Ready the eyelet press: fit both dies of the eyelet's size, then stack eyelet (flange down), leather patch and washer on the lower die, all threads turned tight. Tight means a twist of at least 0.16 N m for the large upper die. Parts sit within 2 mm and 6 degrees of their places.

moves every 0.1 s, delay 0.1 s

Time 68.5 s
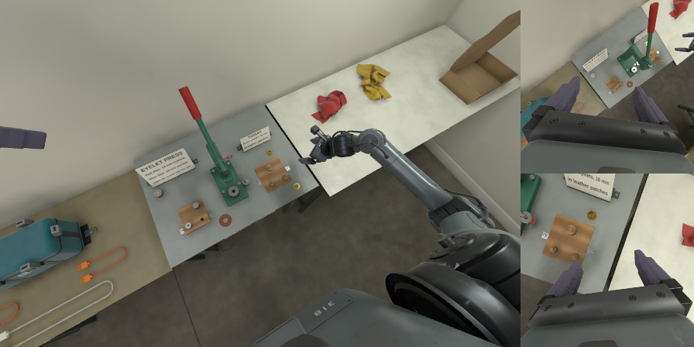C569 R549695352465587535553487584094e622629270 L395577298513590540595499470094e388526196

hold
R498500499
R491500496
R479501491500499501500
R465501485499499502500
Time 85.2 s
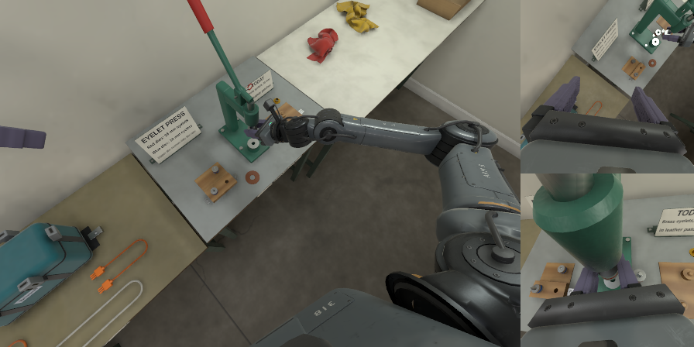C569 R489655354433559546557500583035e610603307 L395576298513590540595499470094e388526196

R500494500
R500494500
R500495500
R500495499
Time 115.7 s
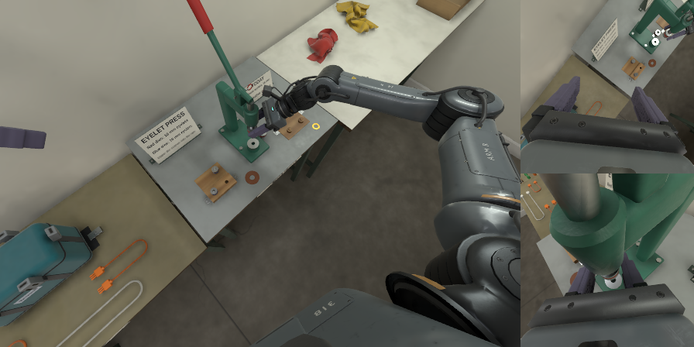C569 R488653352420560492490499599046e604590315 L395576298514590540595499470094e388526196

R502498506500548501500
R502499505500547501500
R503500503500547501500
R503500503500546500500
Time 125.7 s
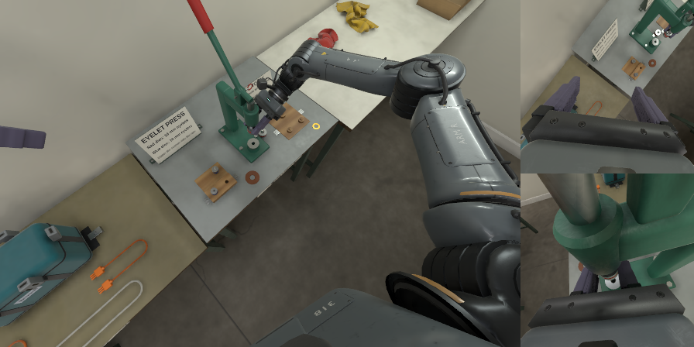C569 R489652350436559450438500579035e577579325 L395576298513590540595499470094e388526196

hold
hold
hold
R504500503
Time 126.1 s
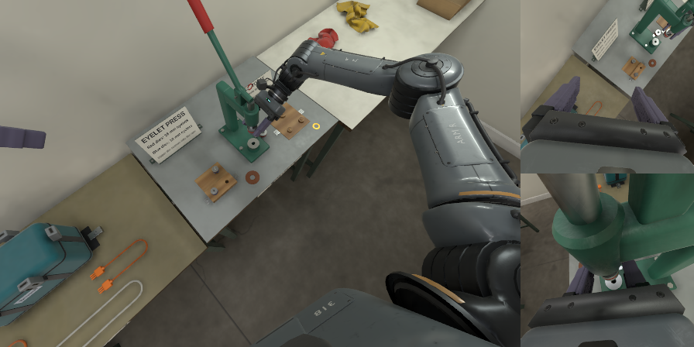C569 R489652350437559449437500578050e577578325 L395576298513590540595499470094e388526196

R511500509
R516502514500501500500
R519504517500504500500
R516508515500508500500
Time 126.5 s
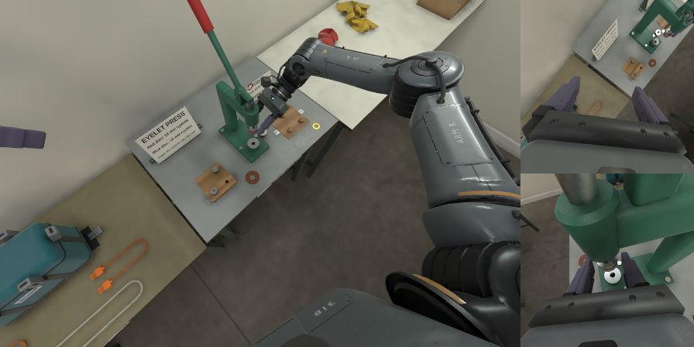C569 R493653354437559449437500578050e576578325 L395576298513590540595499470094e388526196

R509512512500515500500
R503515509500521500500
R501517509500525500500
R501517510500527500500
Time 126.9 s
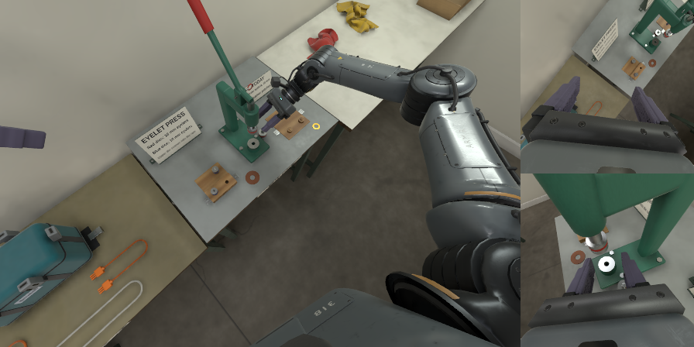C569 R497658359428559464455500589050e587584323 L395576298513590540595499470094e388526196

R501517511500528500500
R502517511501529501500e530514484
R502517510501529501500e525512484
R502517509500528501500
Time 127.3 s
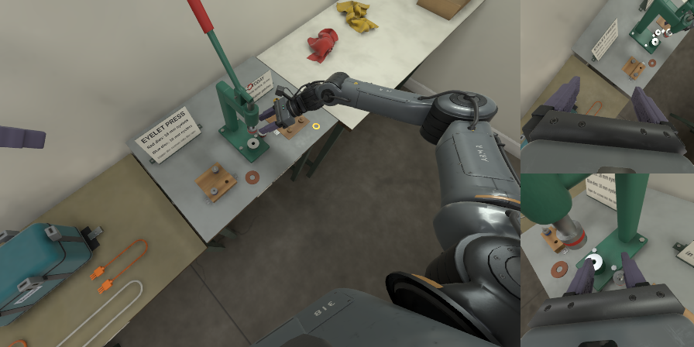C569 R498666365419559500500500600050e605593314 L395576298514590540595499470094e388526196

R503518509500527500500
R503515508500524500497
R503511506500518501497
R502507504500511501497
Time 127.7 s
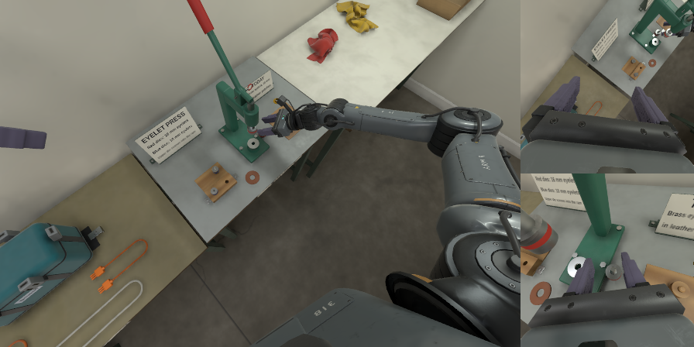C569 R500673368425559530537500593050e609598310 L395577298513590540595499470094e388526196

R501503502500505500497
hold
hold
hold
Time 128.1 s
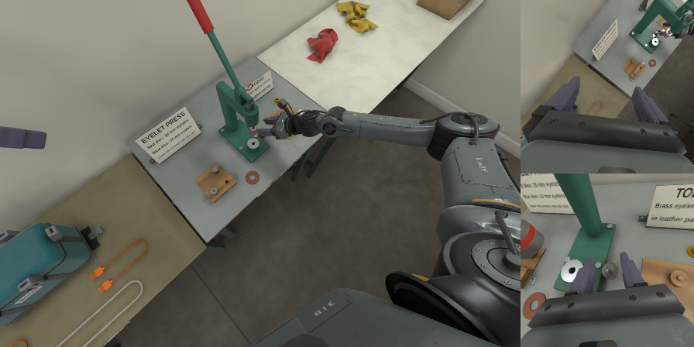C569 R500675369427559535544500590047e609599310 L395577298513590540595499470094e388526196

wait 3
R497509501
R495517502500499500500
R495520501
R497517502
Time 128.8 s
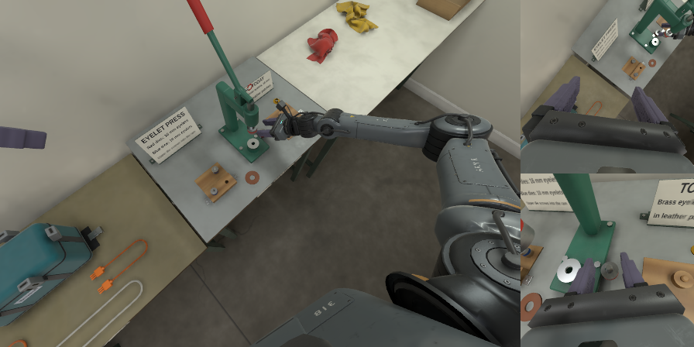C569 R499678369427559535543500590047e606601310 L395577298513590540595499470094e388526196

R499510501
hold
hold
R500500500500500499460
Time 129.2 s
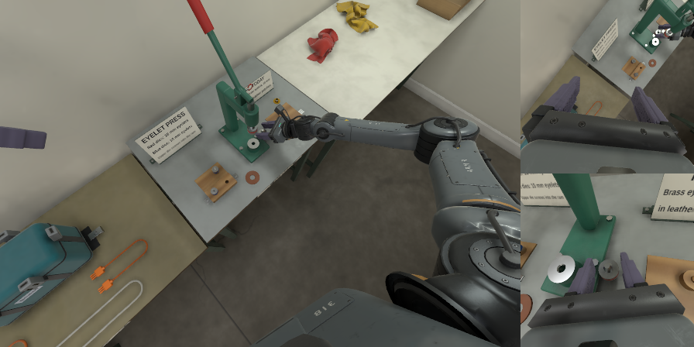C569 R498683370427559534543500590047e604604310 L395577298513590540595499470094e388526196

R500500500500500499460
R500500500500500500460
hold
R500500500500500500464
